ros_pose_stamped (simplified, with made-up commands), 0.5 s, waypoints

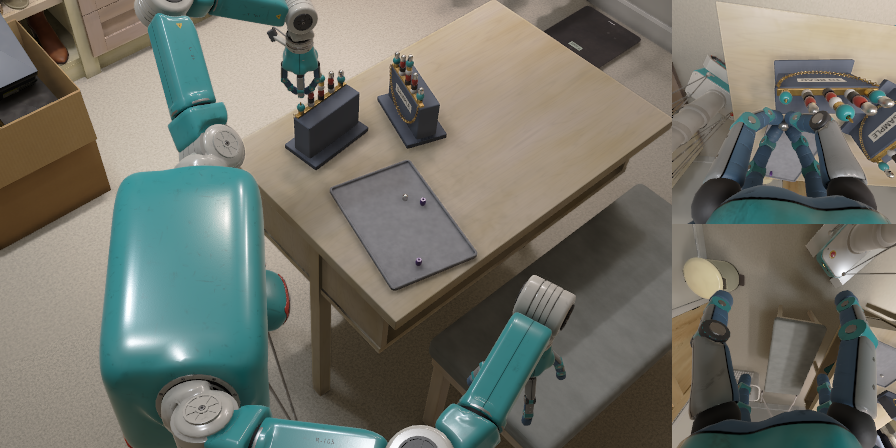R 527 -178 302, 0 0 -100, 0 100 0, 126, tips 0 -73 123, 72 0 123, 0 72 123, -72 0 123. L 223 625 206, 0 -1 -100, 7 100 -1, 8, tips 0 11 123, 11 0 123, 0 -11 123, -10 0 123. Base. Camera 173 -791 1514, 6 61 -79, 100 -8 1
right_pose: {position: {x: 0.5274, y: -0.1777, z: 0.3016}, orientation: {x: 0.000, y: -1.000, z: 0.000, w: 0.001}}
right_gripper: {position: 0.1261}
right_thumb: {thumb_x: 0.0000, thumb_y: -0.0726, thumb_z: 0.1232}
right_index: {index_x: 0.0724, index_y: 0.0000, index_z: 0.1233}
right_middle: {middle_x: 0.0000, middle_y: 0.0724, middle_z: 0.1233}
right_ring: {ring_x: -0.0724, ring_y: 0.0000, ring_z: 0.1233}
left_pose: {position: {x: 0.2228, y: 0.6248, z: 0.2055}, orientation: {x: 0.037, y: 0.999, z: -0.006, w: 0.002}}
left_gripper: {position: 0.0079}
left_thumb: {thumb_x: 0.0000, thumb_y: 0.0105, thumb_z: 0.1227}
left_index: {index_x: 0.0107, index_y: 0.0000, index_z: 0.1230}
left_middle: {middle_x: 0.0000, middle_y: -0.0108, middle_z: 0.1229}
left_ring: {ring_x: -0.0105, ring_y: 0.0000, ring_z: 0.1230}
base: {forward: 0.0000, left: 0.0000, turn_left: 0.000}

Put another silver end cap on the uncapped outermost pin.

right_pose: {position: {x: 0.5279, y: -0.1782, z: 0.3016}, orientation: {x: 0.000, y: -1.000, z: 0.000, w: 0.001}}
right_thumb: {thumb_x: 0.0000, thumb_y: -0.0725, thumb_z: 0.1232}
right_middle: {middle_x: 0.0000, middle_y: 0.0723, middle_z: 0.1233}
right_ring: {ring_x: -0.0723, ring_y: 0.0000, ring_z: 0.1233}
left_pose: {position: {x: 0.2213, y: 0.6309, z: 0.1995}, orientation: {x: 0.021, y: 1.000, z: -0.003, w: 0.002}}
left_gripper: {position: 0.0000}
left_thumb: {thumb_x: 0.0000, thumb_y: 0.0023, thumb_z: 0.1178}
left_index: {index_x: -0.0028, index_y: 0.0000, index_z: 0.1153}
left_middle: {middle_x: 0.0000, middle_y: 0.0023, middle_z: 0.1155}
left_ring: {ring_x: 0.0034, ring_y: 0.0000, ring_z: 0.1152}
base: {forward: 0.0002, left: 0.0000, turn_left: 0.000}
